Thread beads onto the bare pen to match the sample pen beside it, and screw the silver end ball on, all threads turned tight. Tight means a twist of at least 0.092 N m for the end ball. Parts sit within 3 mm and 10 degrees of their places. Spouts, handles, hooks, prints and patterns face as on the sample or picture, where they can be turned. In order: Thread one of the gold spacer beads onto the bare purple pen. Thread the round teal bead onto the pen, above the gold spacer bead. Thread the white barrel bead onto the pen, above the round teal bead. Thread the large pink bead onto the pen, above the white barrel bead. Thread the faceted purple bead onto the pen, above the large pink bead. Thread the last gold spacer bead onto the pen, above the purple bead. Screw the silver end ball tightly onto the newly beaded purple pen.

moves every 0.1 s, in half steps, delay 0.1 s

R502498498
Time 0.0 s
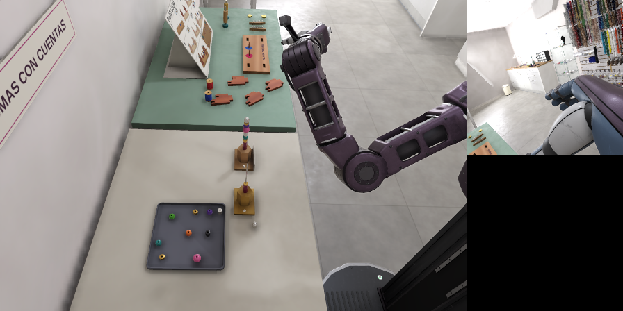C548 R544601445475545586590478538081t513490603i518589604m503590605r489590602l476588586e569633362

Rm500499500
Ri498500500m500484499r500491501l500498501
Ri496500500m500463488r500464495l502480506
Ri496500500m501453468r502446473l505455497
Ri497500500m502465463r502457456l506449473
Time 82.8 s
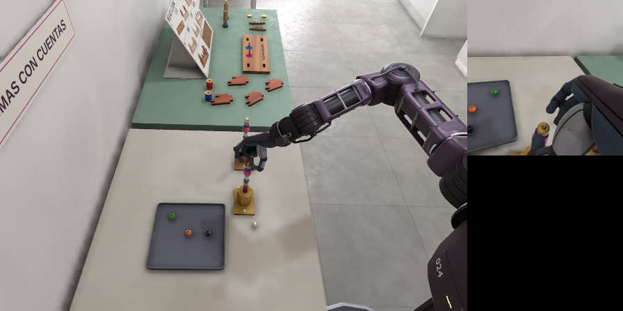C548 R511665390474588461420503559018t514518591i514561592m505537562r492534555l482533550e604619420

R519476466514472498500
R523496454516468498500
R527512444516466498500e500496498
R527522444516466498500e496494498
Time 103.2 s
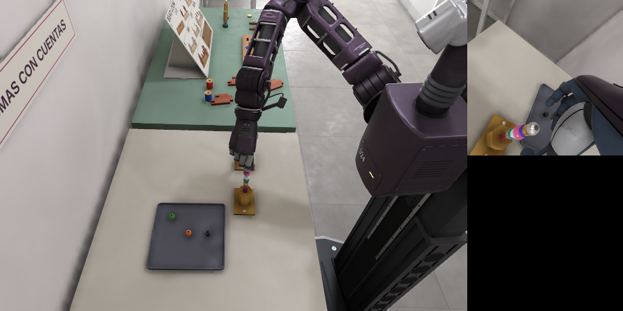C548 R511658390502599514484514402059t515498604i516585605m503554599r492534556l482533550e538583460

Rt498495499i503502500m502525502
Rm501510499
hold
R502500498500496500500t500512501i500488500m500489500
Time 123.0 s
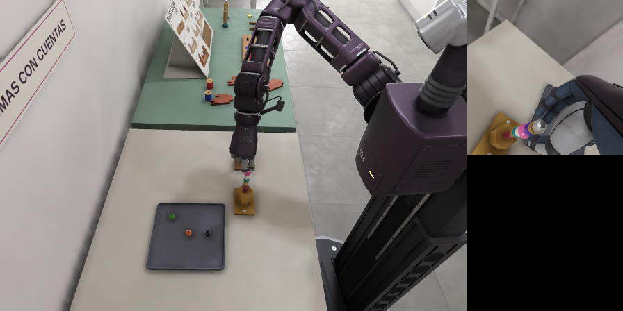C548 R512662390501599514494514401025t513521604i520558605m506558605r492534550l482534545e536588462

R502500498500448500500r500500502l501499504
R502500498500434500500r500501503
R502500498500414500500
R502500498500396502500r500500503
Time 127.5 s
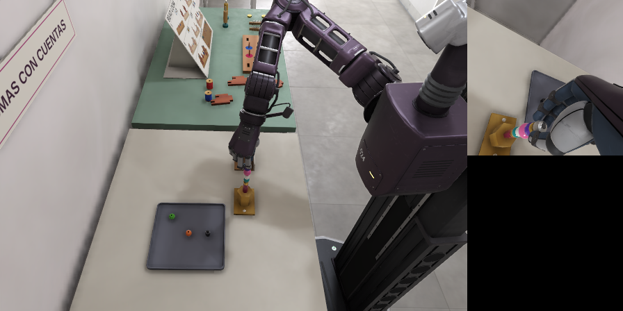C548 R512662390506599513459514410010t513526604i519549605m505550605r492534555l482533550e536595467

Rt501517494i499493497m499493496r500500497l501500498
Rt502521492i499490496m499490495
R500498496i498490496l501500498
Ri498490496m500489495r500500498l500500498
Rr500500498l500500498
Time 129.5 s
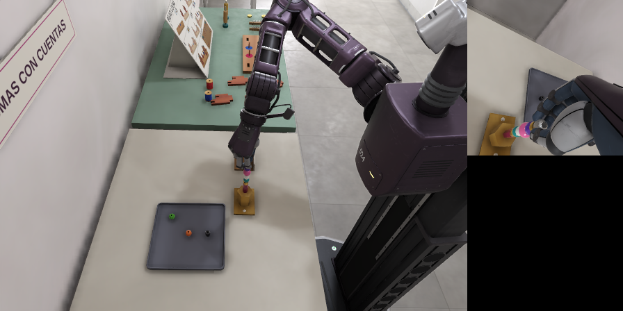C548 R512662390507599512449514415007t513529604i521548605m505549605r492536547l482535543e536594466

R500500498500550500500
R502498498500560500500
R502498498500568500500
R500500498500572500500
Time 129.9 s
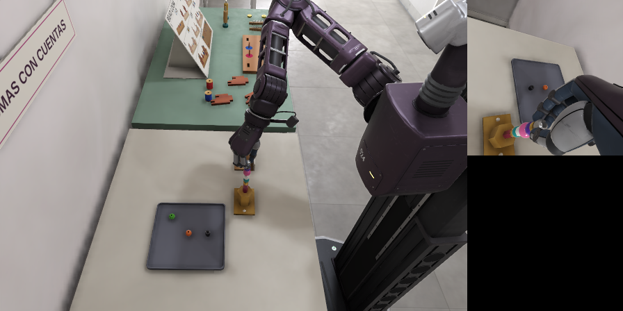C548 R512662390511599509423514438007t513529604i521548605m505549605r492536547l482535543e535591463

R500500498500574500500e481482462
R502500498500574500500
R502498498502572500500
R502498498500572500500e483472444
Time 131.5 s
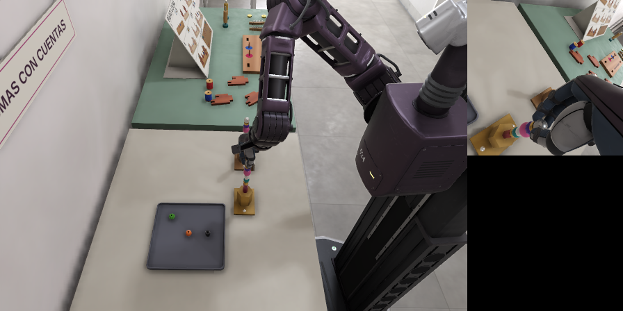C548 R511662390504599486478515596007t513529604i521548605m505549605r492536547l482535543e530572422

R504500498502570500500
R504498498502572500500e494508490
R502498498500572500500
R502498498500572500500
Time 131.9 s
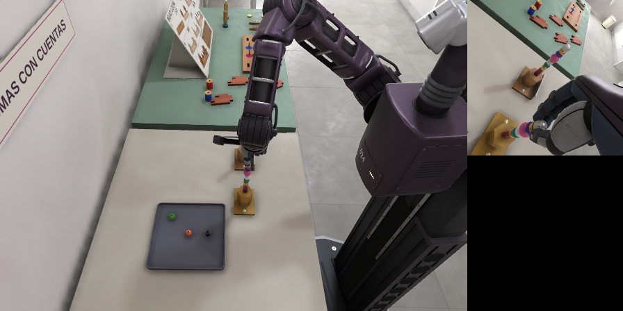C548 R511662390496599486527514595007t513529604i520548605m506549605r492536547l482535543e528574420

R502500498500570500500
R502500498500572500500
R504498498500572500500
R504498498500572500500
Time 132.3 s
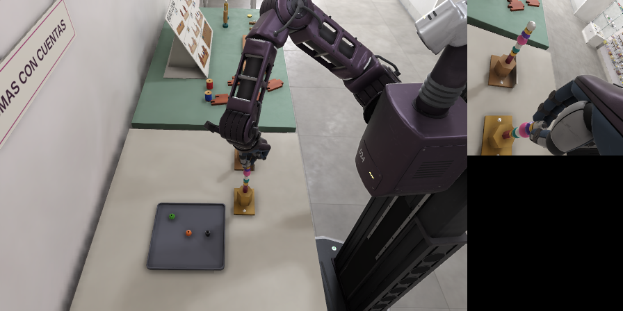C548 R511662390490599490570514570007t513528604i520547605m506549605r492536547l482535543e527576422

R502498498500570500500
R502498498500570500500
R502498498500570500500e499508534
R502498496500572500500e497514546
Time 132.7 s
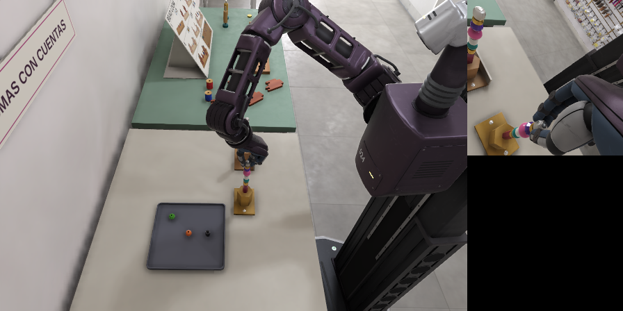C548 R511662390487599496595514529007t513528604i520547605m506549605r492536547l482535543e527578427

R504498496500572500500e497522558
R504500498500572500500e499528566
R502500498500572502500e501534570
R502498498500572500500e505534570
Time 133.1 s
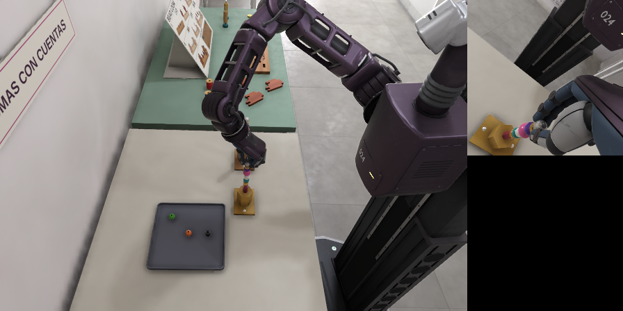C548 R511662390486599503597514479007t513528604i519547605m506549605r492536547l482535543e526583439

R502498498500572500500e509534568
R502498498500572500500e511534564
R502498498500572500500t503520492i498491497m498489495e515532562
R502500498500572500500e517530556
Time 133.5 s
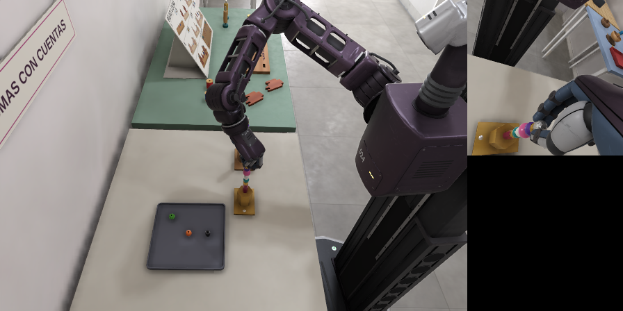C548 R511662390489599509575514435007t512528604i519547605m506549605r492536547l482535543e528589452

R502498498500572500500e521520548
R502498498500572500500e523510540
R500500496500572500500e523504536
R500500496500572500500e524492528
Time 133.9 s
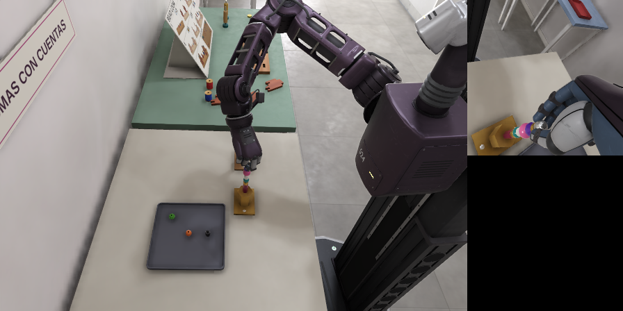C548 R512662390495599513535514407007t513529604i519548605m504549605r492536547l482535543e532592460

R500498498500570500500
R502498498500560500500
R502498498500546500500
R502498498500526500500
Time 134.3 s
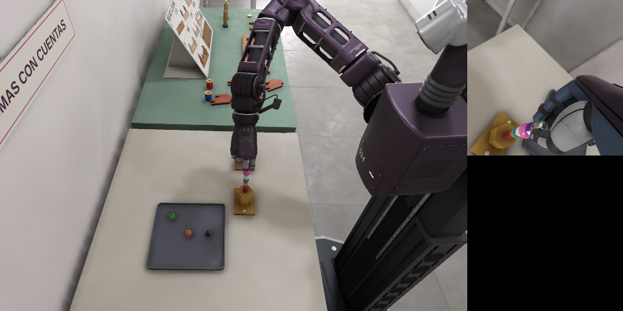C548 R512662390501599514491514401007t513529604i519548605m504549605r492536547l482535543e536586461

hold
hold
hold
Rt501510497i499495498m500494497
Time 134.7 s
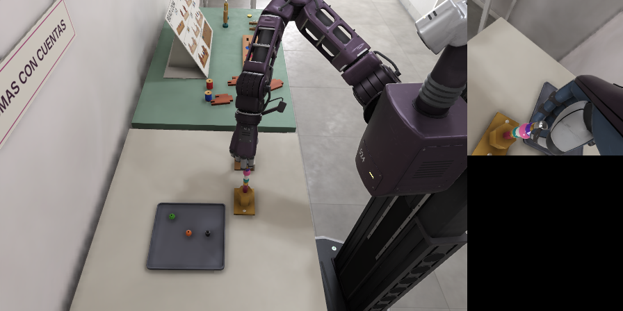C548 R512662390502599514484514402007t513529604i519548605m504549605r492536547l482535543e537585461

Rt500499500i500499500m500499500
Rt500498500i500502500m500502500
Rt500496500i500504500m500504500
R502500498500492500500t500494500i500509500m500508500r500500501l500500501
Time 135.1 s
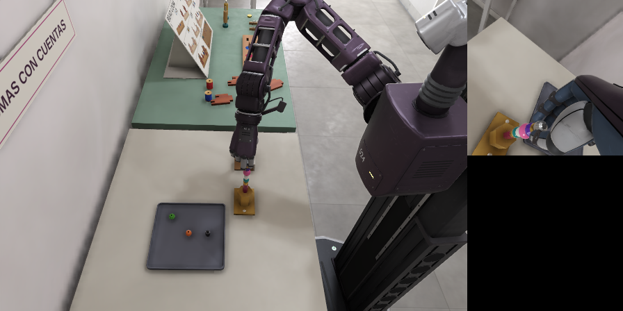C548 R512662390502599514484514402011t512526604i519549605m504551605r492536547l482535543e537585461

R502500498500484500500i500510500m501508500r500499504l501498502
R502500498500474500500t500497500i500506500m501505500r500499503l500498504
R500500498500464500500i500501500m501501500r500499505l500499503
R502500498500448500500r500499504l500500502
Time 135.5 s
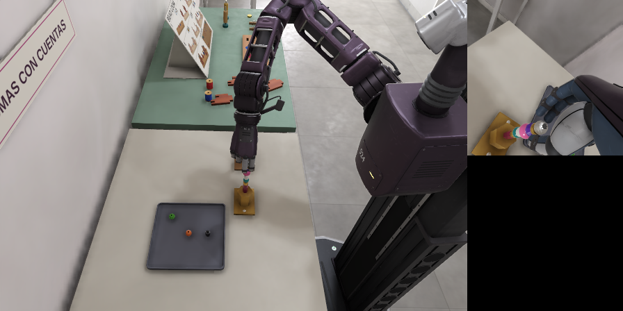C548 R512662390500599514497514401025t512521604i519558605m505559605r492535550l482533546e535589462

R502500498500432500500m500499500r500499504l500501503
R502500498502412500500r500500502
R502500498502396500500i501500500l500500501
R502500498500388500500r500500501l501499502
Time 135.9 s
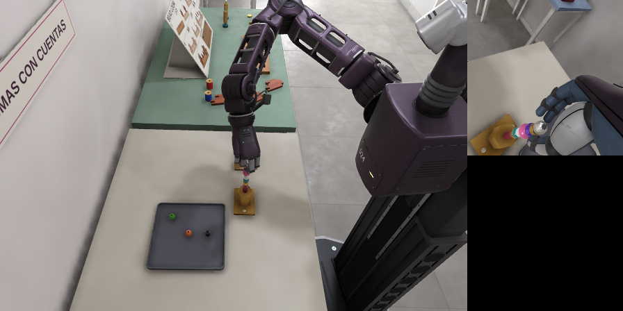C548 R511662390493599513546515412024t512521604i519557605m505558605r492534555l482534549e529597459

R502500498500386500500l501499501e463510443
R502500500500384500500e471472428
R502498498500384500500e481442414
R502498498500384500500e493428406
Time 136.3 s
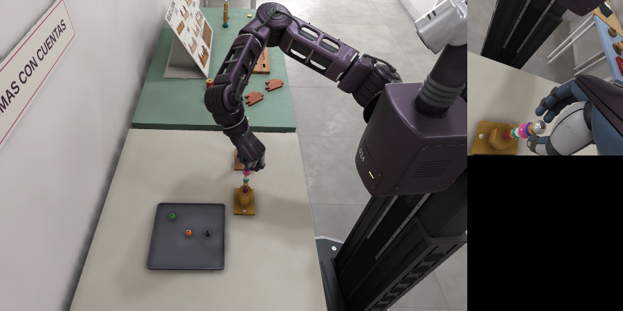C548 R511662390487599504595514471024t512521604i520557605m505558605r492534556l482533550e523594445

R502498500500386502500e501434410
R502498500500386502500e509440416
R502498500500384500500e513448426
R500500500500386500500e519452434
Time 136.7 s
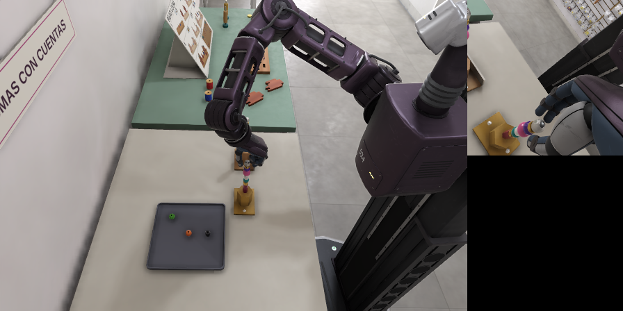C548 R511662390487599493587515547024t512521604i520557605m505558605r492534556l482533550e524582428

R500500500500386500500e521458450
R500500498500386500500
R502498498500384500500
R500498498500386502500e514484508
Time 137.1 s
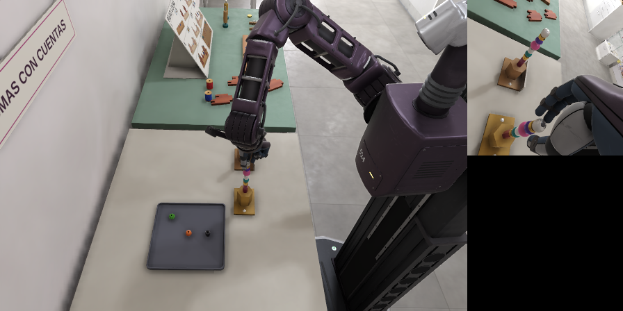C548 R511662390497599486527514595024t512521604i520557605m505558605r492534556l482533550e527576422

R500498498500386502500e520476510
R500500496500386500500e520476518
R502498496500386500500
R500500498500388500500
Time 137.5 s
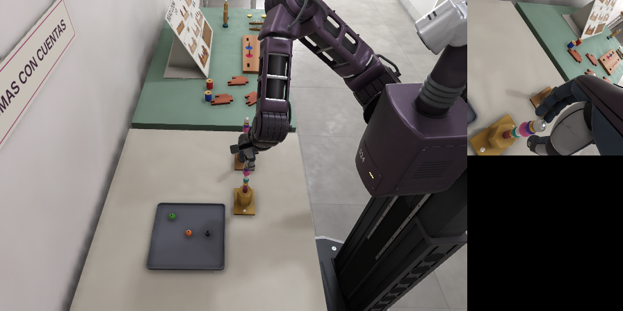C548 R511662390508599488451514586024t512521604i520557605m505558605r492534556l482533550e531572426

R500500498500386500500
R500500498500386500500e505530592
R502498496500386500500e500556614
R502500496500386500500e502578622
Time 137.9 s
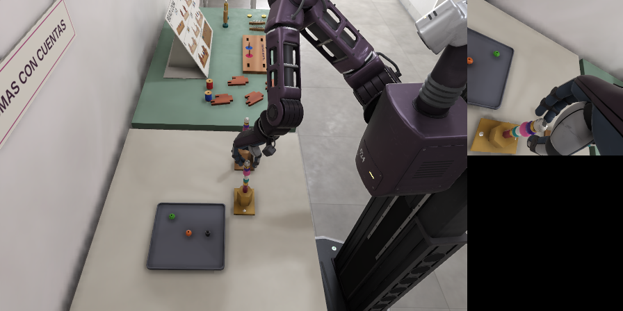C548 R511662390515599497404515525024t512521604i520557605m505558605r492534556l482533550e532577444

R500500498500386502500e512578612
R502500498500386502500
R502498496500388500500e523554572
R502500496500400500500
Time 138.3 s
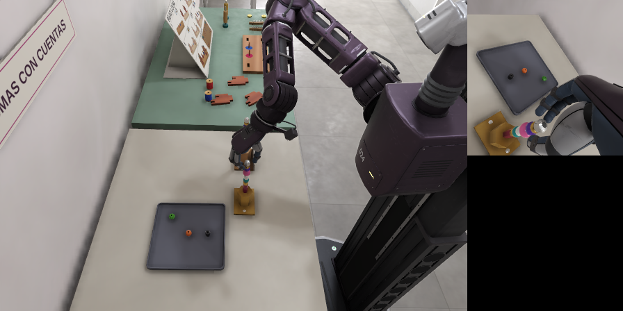C548 R512662390512599508415514450024t512521604i520557605m505558605r492534556l482533550e535590462

R500500498498416500500
R500498498498436502500
R502498498500454502500
R502500498500474500500
